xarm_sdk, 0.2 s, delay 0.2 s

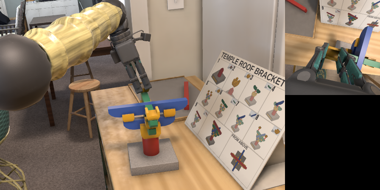R 636 -256 221, 30 -5 -95, -17 -99 0, 33. Camera 401 -1163 560, 23 90 -38, 96 -28 -7
arm.set_servo_cartesian([636.3, -255.8, 220.9, -179.9, -17.8, -9.6])
arm.set_gripper_position(253)

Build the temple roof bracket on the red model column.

arm.set_servo_cartesian([636.9, -255.7, 221.2, -179.9, -17.8, -9.6])
arm.set_gripper_position(366)
